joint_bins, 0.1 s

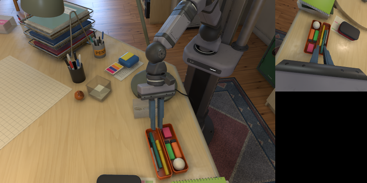R joints 6 31 87 30 44 101, 632 35 83, 39 31 -87, 78 -61 13, 17. Torso joints 641. Camera 1025 222 732, -56 -39 -73, -57 82 0

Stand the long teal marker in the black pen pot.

128 129 128 128 127 132 34 128
